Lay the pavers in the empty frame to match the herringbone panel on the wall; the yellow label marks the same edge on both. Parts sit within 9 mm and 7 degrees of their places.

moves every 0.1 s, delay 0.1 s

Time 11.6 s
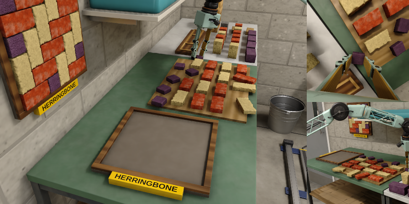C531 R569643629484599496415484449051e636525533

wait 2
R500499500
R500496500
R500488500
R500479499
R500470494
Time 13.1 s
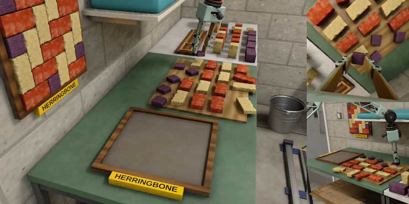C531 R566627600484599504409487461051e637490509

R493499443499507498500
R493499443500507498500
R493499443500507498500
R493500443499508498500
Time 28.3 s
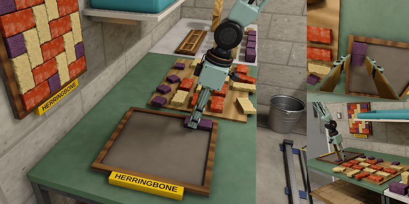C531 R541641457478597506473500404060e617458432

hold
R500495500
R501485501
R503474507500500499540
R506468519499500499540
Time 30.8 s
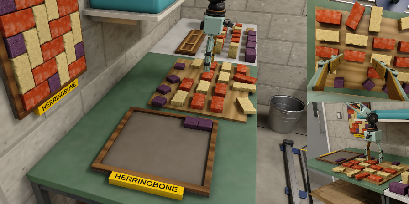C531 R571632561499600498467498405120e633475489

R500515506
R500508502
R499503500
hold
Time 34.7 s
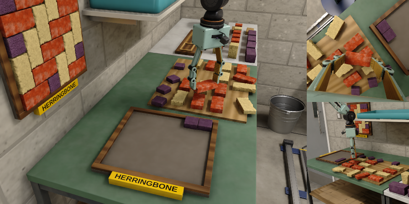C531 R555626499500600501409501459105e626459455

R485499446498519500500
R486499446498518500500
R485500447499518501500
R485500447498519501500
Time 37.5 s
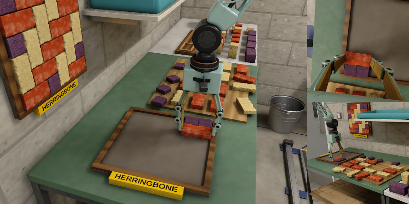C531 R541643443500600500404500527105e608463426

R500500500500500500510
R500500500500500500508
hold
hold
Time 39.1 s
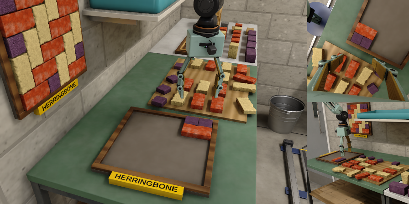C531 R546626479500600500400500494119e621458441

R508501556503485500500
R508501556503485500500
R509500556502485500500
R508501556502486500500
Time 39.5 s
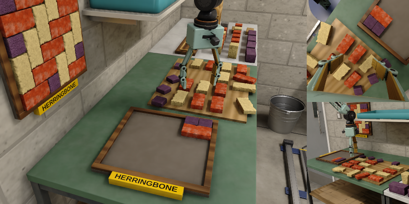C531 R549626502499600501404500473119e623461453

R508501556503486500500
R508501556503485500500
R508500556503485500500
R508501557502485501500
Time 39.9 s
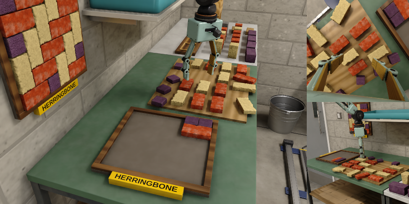C531 R553626524499600502412500453119e625465465

R508500555502486501500
R508501556503486501500
R507501556503486501500
R508500556503485501500
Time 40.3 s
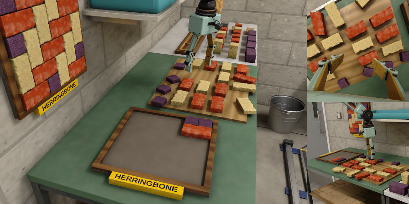C531 R556626547497600502424499435119e627471478

R508501555502485500500
R508500555502486500500
R507501556502486501500
R508501556502486501500
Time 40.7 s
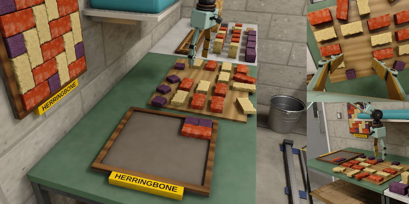C531 R559626570496600502439499421119e628479491

R508503556503485501500
R507508555503486501500
R506514548502488501500
R505521539502490501500
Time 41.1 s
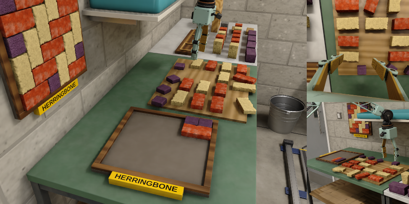C531 R562627592495600502457499410119e630490504

R503524526502493501500
R502520514
R500514505502499501500
R499507500
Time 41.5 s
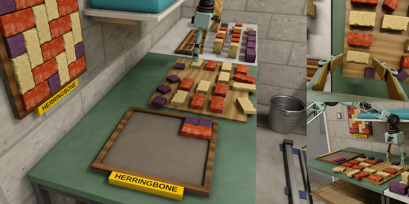C531 R564636602494600501465499406119e630501513

hold
hold
R500500500
hold
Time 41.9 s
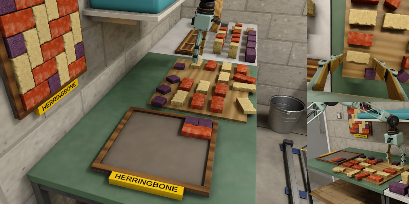C531 R564637602494600502465500406119e630501513

hold
R500506500
R500512499
R500516499
R500513500
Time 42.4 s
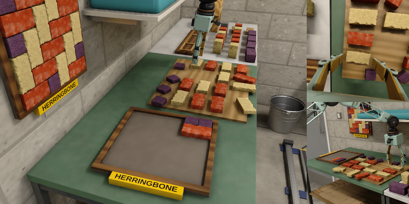C531 R564639602494600502465500406119e629501514

hold
R500503500
hold
R500500500500500500474
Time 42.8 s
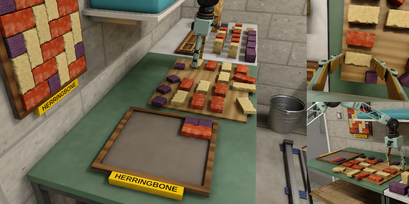C531 R564643602494600502465500406120e629503515

hold
hold
hold
hold
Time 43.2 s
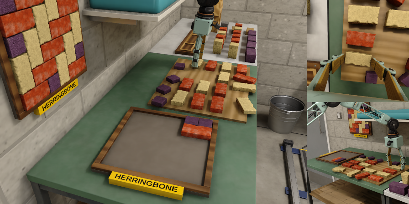C531 R564643602494600502465500406107e629503515

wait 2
R500499500
R500493500
R500484500
R499473495
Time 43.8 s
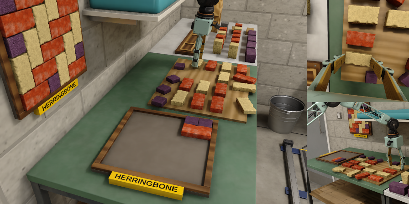C531 R564642602494600502465500406105e629503514

R497466487
R493466474
R488473460
R485484450500499499500
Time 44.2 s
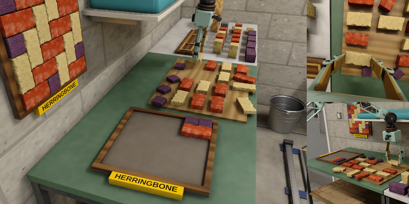C531 R563630597493600503465500406105e631494508

R485493445
R485497444
R484500444498499500500
R484499444
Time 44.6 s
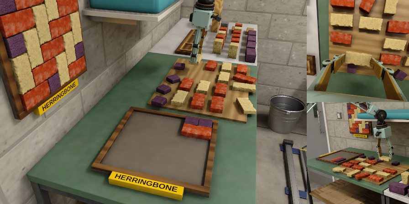C531 R556626575493600505466502406105e628482494

R485500445498499500500
R485499445
R484499445498499500500
R484499445
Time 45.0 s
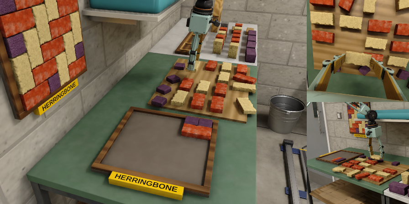C531 R550626553493600504467502406105e625474482

R484500445498498499500
R485499444
R485499444
R484499445
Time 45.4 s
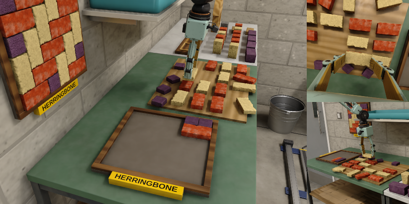C531 R544626530494600504469502405105e622469469

R484500445498499501500
R484500444
R484499445499498500500
R484499445
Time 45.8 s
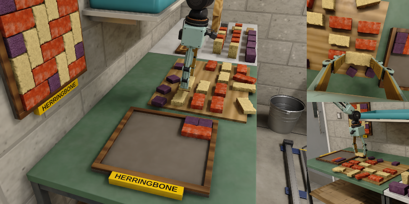C531 R537627507493600503469501405105e619465457

R485500445
R484500445498499500500
R484499445
R484501445
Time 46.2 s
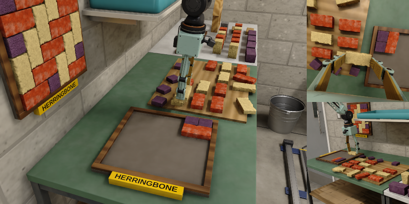C531 R531626484494600504471502404105e615463444

R485503445498499501500
R486509451
R489515459
R492519472
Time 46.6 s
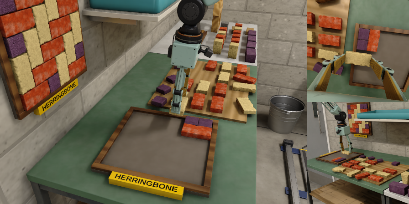C531 R525628462494600503472502404105e611463433

R495518484499499500500
R498513494
R499506498
R500501500
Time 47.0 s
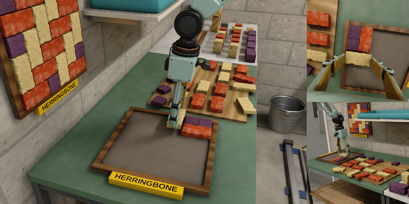C531 R523636454494600503473501404105e606466430

hold
hold
R499500501
R498502501
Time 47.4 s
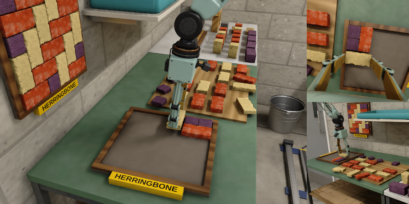C531 R522636454494600502473501404105e606466430

R498504501499500500500
R499505500
R500505500500500501500
R500505500
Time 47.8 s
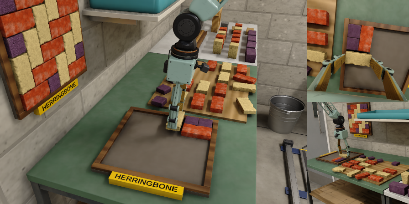C531 R522638454494600502473500404105e605467431

R500505500
R500506500
R501506500
R502504500
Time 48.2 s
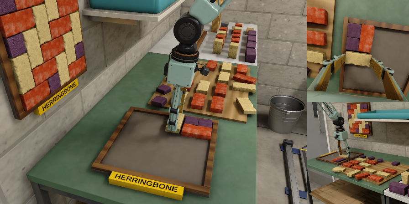C531 R522640454493600502473500404105e604468431

R503503501
R503503502
R502505502
R501505501
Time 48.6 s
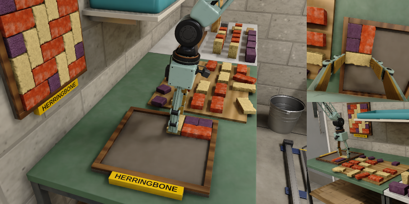C531 R523642455493600502473500404105e603469432

hold
R500499500
hold
hold
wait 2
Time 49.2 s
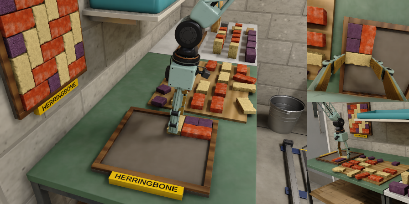C531 R523643455493600502473500404105e603469432

hold
R500500500500500500510
R500500499500500500508
hold
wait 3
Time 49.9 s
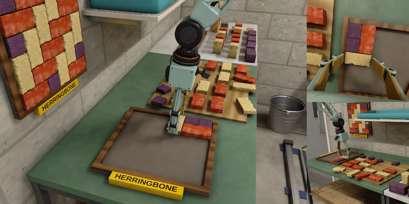C531 R523643454493600502473500404114e603469432

R500499500
R501490501
R502480502500500500460
R507470508500501500460
R514468515499502499460
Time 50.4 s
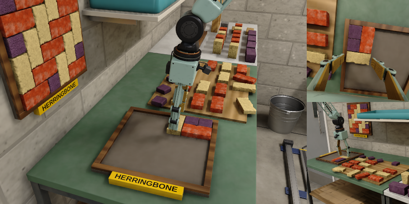C531 R523637455493600502473500404114e605467431

R524471525499503499460
R532478533499504499467
R537488538500505499500
R538496540500505498500
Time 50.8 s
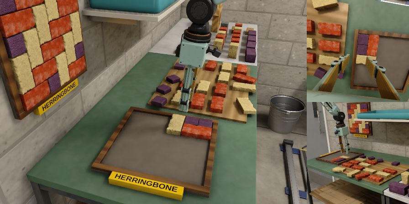C531 R534627466493600501468499405067e616459435

R539500540500504498500
R538501540500504497500
R539500540501505498500
R538500540501505498500
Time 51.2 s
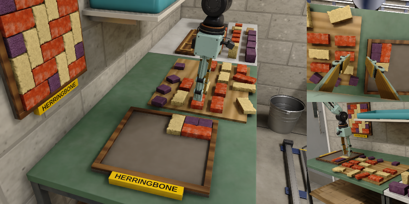C531 R550626482494600501462498407066e625456443

R539500540501505498500
R538500540501505497500
R539501539501505497500
R539501540501505498500
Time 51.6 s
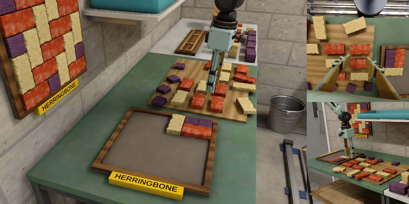C531 R565626499495600501456499410066e633454452

R539501540501505498500
R539500540500505498500
R539500540500504497500
R539500541501504497500
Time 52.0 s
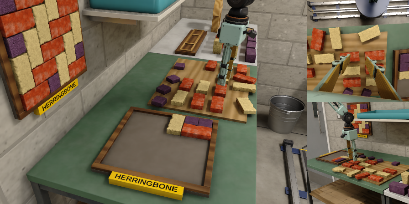C531 R581626515496600500450498414066e641454461

R538501541501505498500
R538500540501505498500
R539500540501505498500
R538501540501505497500
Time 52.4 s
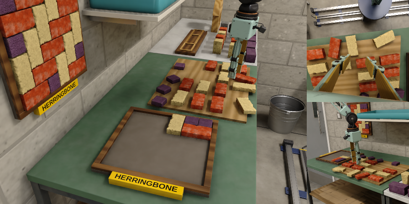C531 R597626531497600499444498417066e649454470

R539504540501505497500
R536509538501504498500
R531516532501504498500
R524520525
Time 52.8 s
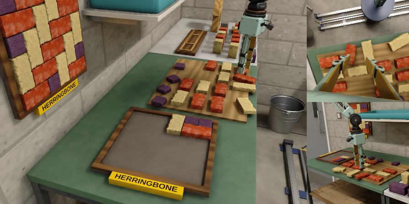C531 R613628547499600499439498421066e656457479

R514521515502502498500
R507516507
R501510502
R500505501
